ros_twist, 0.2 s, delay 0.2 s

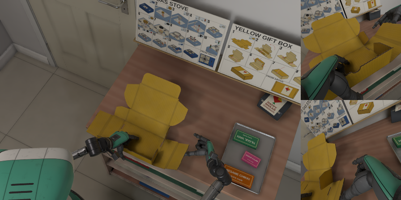R 565 -292 53, -2 90 -44, 99 -5 -14, 70, tips 15 -11 123, 15 104 124, 6 44 74, -10 40 66, -22 39 60. L 446 -49 6, 7 -35 -94, -98 13 -13, 66, tips 17 7 123, 15 -104 124, 6 -44 75, -10 -40 66, -22 -39 59. Base. Camera -6 -404 1437, 44 23 -87, 45 -89 -2

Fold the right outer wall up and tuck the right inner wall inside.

right_twist: {linear: {x: 0.016, y: 0.094, z: 0.032}, angular: {x: 0.15, y: 0.57, z: 0.19}}
right_gripper: {position: 0.070}
right_thumb: {thumb_x: 0.000, thumb_y: 0.000, thumb_z: 0.000}
right_index: {index_x: 0.000, index_y: 0.000, index_z: 0.000}
right_middle: {middle_x: 0.000, middle_y: 0.000, middle_z: 0.000}
right_ring: {ring_x: 0.000, ring_y: 0.000, ring_z: 0.000}
right_little: {little_x: 0.000, little_y: 0.000, little_z: 0.000}
left_twist: {linear: {x: 0.000, y: 0.000, z: 0.000}, angular: {x: 0.00, y: 0.00, z: 0.00}}
left_gripper: {position: 0.050}
left_thumb: {thumb_x: 0.000, thumb_y: 0.000, thumb_z: 0.000}
left_index: {index_x: 0.000, index_y: 0.000, index_z: 0.000}
left_middle: {middle_x: 0.000, middle_y: 0.000, middle_z: 0.000}
left_ring: {ring_x: 0.000, ring_y: 0.000, ring_z: 0.000}
left_little: {little_x: 0.000, little_y: 0.000, little_z: 0.000}
cmd_vel: {linear: {x: 0.000, y: 0.000}, angular: {z: 0.00}}
